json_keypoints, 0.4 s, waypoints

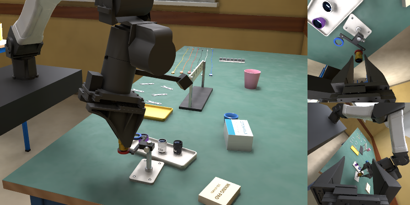R 279 -73 236, 2 99 -16, 72 10 69, 75. L 464 71 85, -19 -18 -97, 69 -72 0, 30. Camera 682 -430 360, -29 89 -35, 95 32 2
{"right": {"points": [275.9, -191.0, 255.7, 244.7, -77.2, 203.4, 312.7, -68.0, 269.1]}, "left": {"points": [486.7, 92.5, 200.9, 481.7, 53.2, 84.9, 447.0, 89.4, 85.0]}}

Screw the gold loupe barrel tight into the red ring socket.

{"right": {"points": [275.8, -190.8, 255.7, 244.5, -77.1, 203.3, 312.6, -67.8, 269.0]}, "left": {"points": [469.5, 99.4, 203.7, 488.0, 66.7, 87.0, 439.1, 77.6, 86.9]}}
